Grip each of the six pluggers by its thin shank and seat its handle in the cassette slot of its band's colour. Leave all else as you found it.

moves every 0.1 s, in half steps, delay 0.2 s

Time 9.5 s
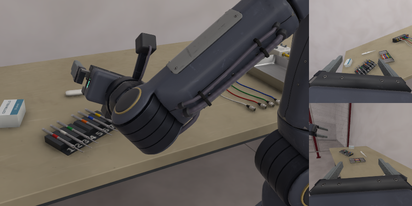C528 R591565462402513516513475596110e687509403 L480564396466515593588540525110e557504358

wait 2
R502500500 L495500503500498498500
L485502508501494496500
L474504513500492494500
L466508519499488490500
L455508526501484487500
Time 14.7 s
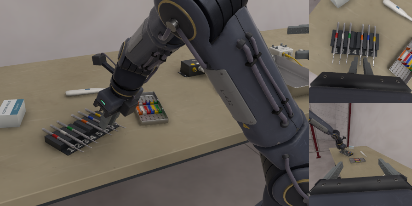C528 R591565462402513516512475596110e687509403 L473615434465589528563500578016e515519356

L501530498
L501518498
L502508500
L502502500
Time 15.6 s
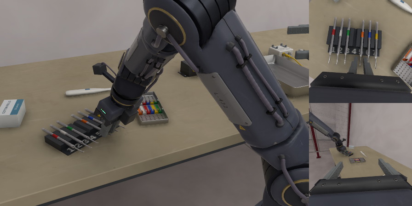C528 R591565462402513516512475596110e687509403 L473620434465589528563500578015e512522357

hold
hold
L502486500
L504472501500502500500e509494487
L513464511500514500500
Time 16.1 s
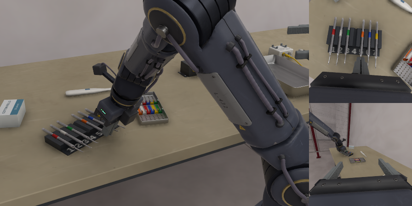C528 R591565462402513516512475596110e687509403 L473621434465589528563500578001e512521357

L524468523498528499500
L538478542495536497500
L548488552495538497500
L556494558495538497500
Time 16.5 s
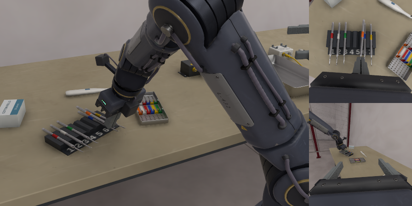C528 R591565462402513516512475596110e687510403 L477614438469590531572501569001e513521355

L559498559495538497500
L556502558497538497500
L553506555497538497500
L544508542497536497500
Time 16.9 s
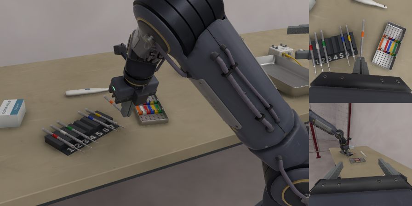C528 R591565462402513516513475596110e687510403 L489614452482592535590501543001e506527361

L535508530498532499500
L518504514498518499500
hold
hold
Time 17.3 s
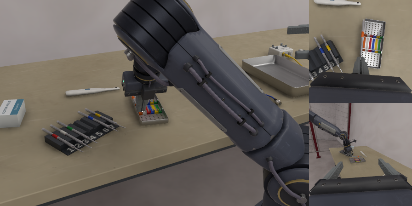C528 R591565462402513516513475596110e687510403 L496616459491593536597500524001e501532365

hold
L502510500
L502520500
L502522500500502500500
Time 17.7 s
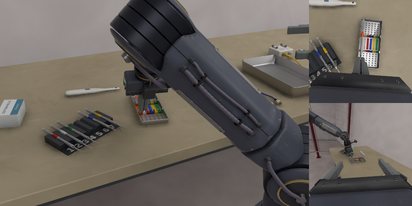C528 R591565462402513516513475596110e687510403 L496616459492593535597500523001e500532365

L500514498500502500510
L500508498500500502507
hold
hold
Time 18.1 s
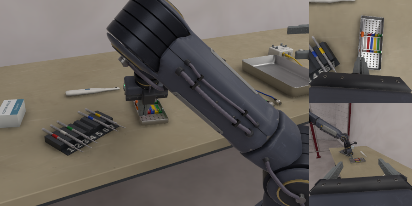C528 R591565462402513516512475596110e687510403 L496620459492593535597500523001e499534367

L501498498
hold
hold
hold
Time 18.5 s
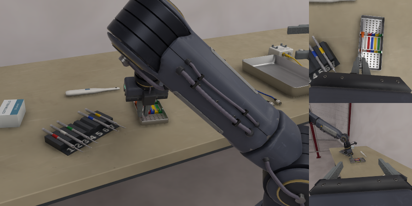C528 R591565462402513516512475596110e687510403 L496620459491593535597500523007e499534367

L502484500
L499470496500498500510
L485470483502486500500
L468478465504474501500
L450486443505464503500
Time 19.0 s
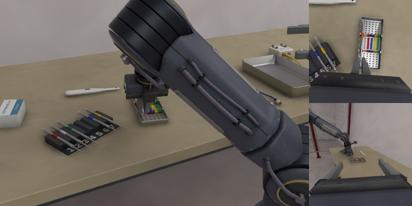C528 R591565462402513516512475596110e687510403 L495616458490593535596500527014e501531365

L434492426505462503500
L428496421505462503500
L428498419505460503500
L430498419503462503500e533478469
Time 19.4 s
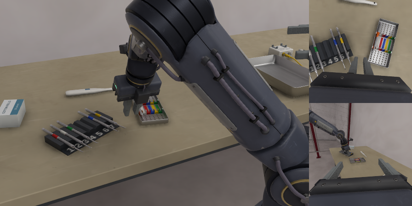C528 R591565462402513516512475596110e687510403 L484614446481592535588500548017e509524356

L430500419503462503500
L444502434505464503500
L461502454505470503500
L479500474503482503500
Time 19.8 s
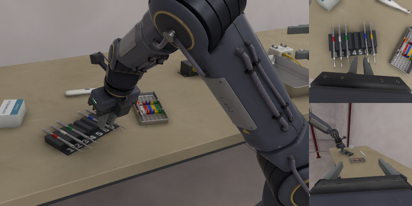C528 R591565462402513516512475596110e687510403 L469614430470590531571500570017e516520351

L494498491500492502500
hold
hold
L502514500
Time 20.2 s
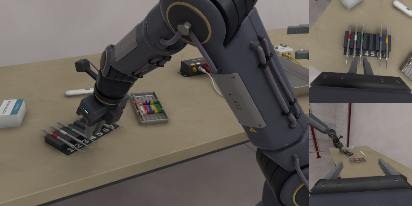C528 R591565462402513516512475596110e687510403 L465615425465589528562500578017e517519351

L500528500
L502530500
L502520500
L501508498
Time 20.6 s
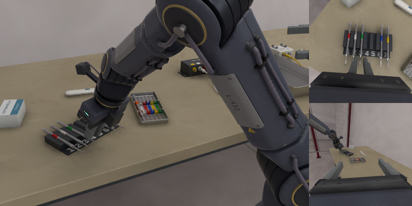C528 R591565462402513516512475596110e687510403 L465619425465589528562500578017e514521352

hold
hold
L502498500500502500484
hold
L502500500500500500500
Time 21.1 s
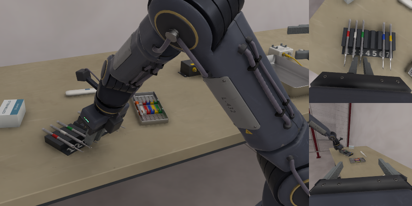C528 R591565462402513516513475596110e687510403 L465621425465589528562500578017e514521352

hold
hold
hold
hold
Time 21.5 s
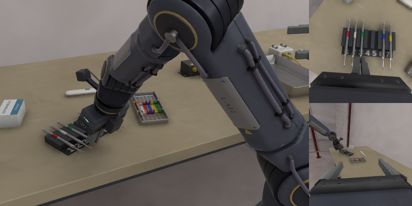C528 R591565462402513516512475596110e687510403 L465621425465589528563500578002e513521352

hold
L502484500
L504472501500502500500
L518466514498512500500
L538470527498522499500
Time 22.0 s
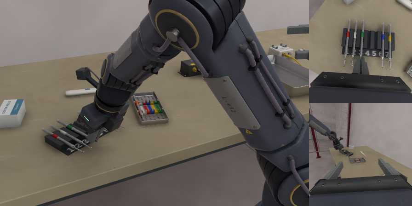C528 R591565462402513516512475596110e687510403 L466618426465589529563500578001e515520352

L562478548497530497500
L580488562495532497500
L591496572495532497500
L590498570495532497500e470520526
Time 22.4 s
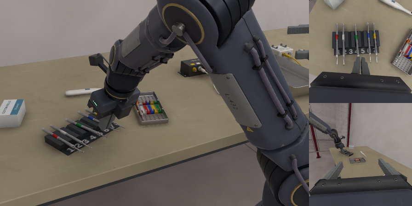C528 R591565462402513516513475596110e687510403 L479614437473591532578501562000e515520353

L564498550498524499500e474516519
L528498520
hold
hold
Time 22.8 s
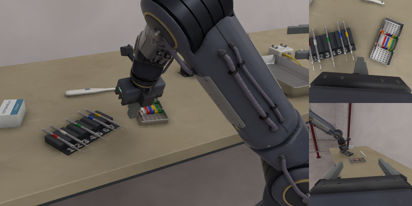C528 R591565462402513516512475596110e687509403 L489614445478592534586501551000e511522357

L483498482502486501516
L460500465503474503500
L436502442505466503500
L424504431504464501500
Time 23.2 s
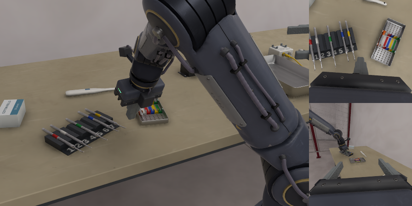C528 R591565462402513516513475596110e687509403 L484614441473591532579502561000e513521356

L430504435504466501500
L451502455505472503500
L473500474503482503500
hold
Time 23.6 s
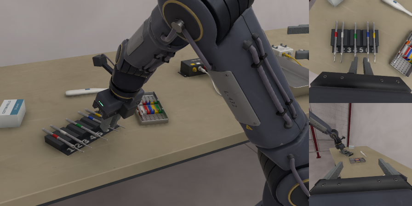C528 R591565462402513516512475596110e687509403 L472615430466590529565500576016e517518353

hold
hold
hold
L502514500
L502528500
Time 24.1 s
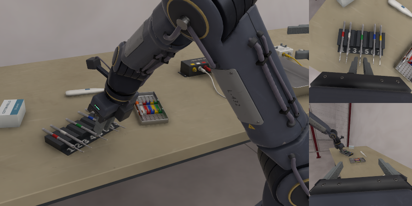C528 R591565462402513516512475596110e687509403 L471615429465589528563500578016e517518353

L502530500
L500518498
L500508498
L501502498
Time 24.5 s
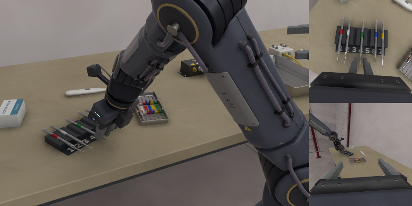C528 R591565462402513516512475596110e687509403 L471620429465589528563500578016e514520354

hold
L502498500500500500484
hold
hold
hold
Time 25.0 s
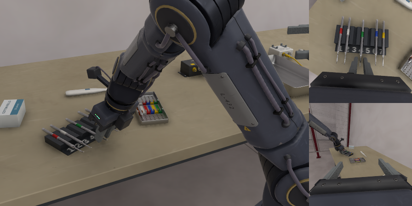C528 R591565462402513516513475596110e687509403 L471621429465589528563500578015e514521354

hold
hold
L501486498
L504472501
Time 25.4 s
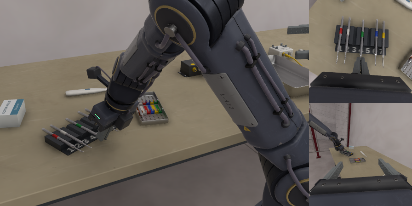C528 R591565462402513516512475596110e687509403 L471621429465589528563500578002e514521354

L518466512500510498500
L534468527498522499500
L555478544496530499500
L570488556496532499500
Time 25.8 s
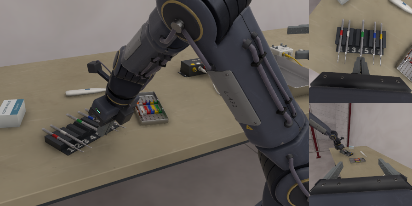C528 R591565462402513516512475596110e687509403 L474615432468590530568500573002e517519353

L580496564497534497500e471518518
L578498563497532497500e466524521
L578498563497532497500
L580498564497534497500
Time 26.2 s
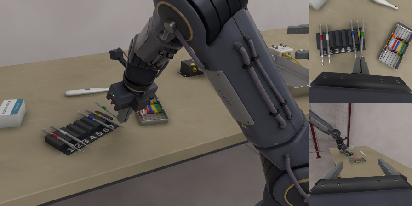C528 R591565462402513516513475596110e687509403 L487614442475591533582501558002e512522357

L580502562497532497500
L575506559497532497500
L562510548498530499500
L543508532498524499500
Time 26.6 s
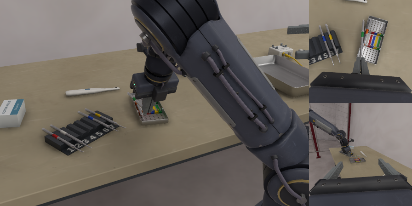C528 R591565462402513516513475596110e687510403 L503614456486593535593500537002e505527366

L525504516500514498500
hold
hold
hold
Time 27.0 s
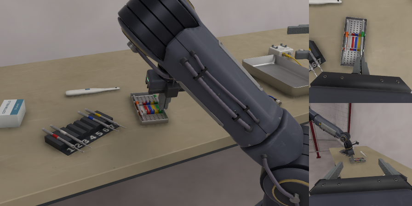C528 R591565462402513516513475596110e687510403 L511616462492593535597500523002e502531371

L501510498
L501520498500502500500
L500520498
L500514498500500502510
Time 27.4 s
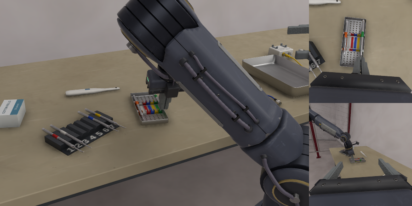C528 R592565462402513516513475596110e687510403 L511618462492593535597499523002e502531371

L501508498500500502507
L502502500500500500500
hold
hold
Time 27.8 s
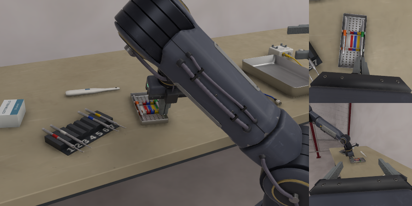C528 R591565462402513516513475596110e687510403 L511620462492593536597500522011e501532372

L501500498
hold
hold
hold
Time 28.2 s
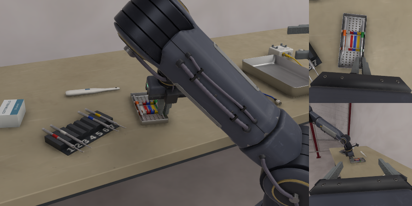C528 R591565462402513516512475596110e687510403 L511620462492593535597500523008e501532372

L501484498
L499470496500498500509
L485468489502486501500
L470476481505472503500
L453486469505464503500
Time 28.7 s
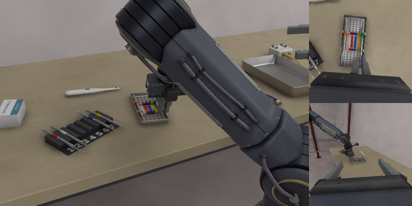C528 R591565462402513516512475596110e687510403 L510617462492593535597500524008e503530370

L438492460505462503500
L431496456505462503500
L428496452505460503500e516484473
L430498452503460503500
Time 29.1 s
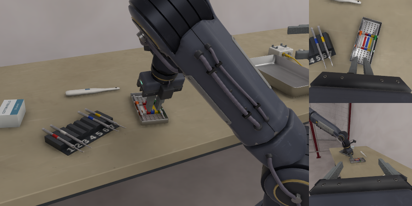C528 R591565462402513516512475596110e687510403 L498614454479591535586500551017e509524364

L435502455503462503500
L447502462505464503500
L462500473505470503500
L482498486503482503500
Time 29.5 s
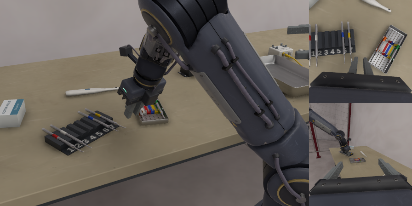C528 R591565462402513516512475596110e687509403 L485615446469590530571500571017e511522361

hold
L500498498
hold
L502502500
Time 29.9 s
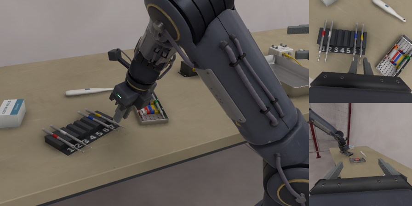C528 R591565462402513516512475596110e687509403 L481615443465589528562500578017e512521361

L502514500
L501528498
L500528498
L502520500
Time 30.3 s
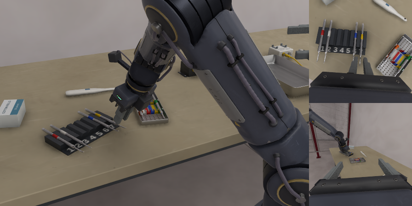C528 R591565462402513516513475596110e687509403 L481618443465589528562500578017e511522362

hold
hold
L501498498
L501500498500500500484
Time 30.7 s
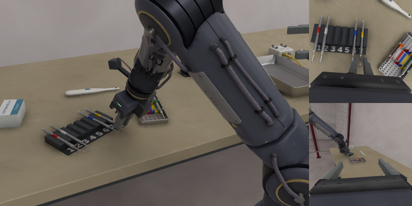C528 R591565462402513516513475596110e687509403 L481620443465589528563500578017e509524363

hold
hold
hold
hold
hold
